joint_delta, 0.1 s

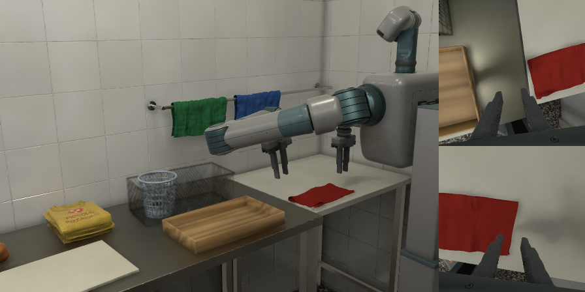R joints 49 45 -57 114 65 -102 52, 531 -257 95, 0 0 -100, 11 -99 0, 36. L joints 68 46 -76 124 78 -85 79, 496 154 162, 1 -21 -98, 6 -98 21, 37. Torso joints 884. Base. Camera -841 1286 710, 83 -51 -24, -53 -85 -2

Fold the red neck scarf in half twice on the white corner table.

R489497494494486512497500 L500500500501500500501500 B500500500
